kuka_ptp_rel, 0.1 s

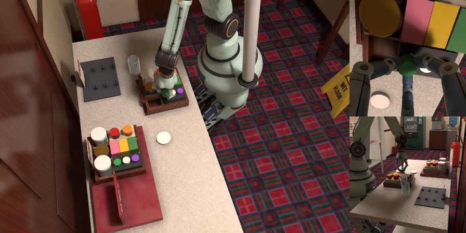R joints -35 12 135 -25 30 -107, 265 160 94, 4 -12 -99, -96 29 -7, 22, tips 0 -19 146, 16 9 146, -16 9 146. Torso joints 255. Base. Camera 432 1053 1260, -13 -54 -83, -97 23 0

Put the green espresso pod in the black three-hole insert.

PTP_REL {A1 -0.17, A2 0.15, A3 0.03, A4 -0.14, A5 -0.13, A6 0.32}
GRIP(7.2)
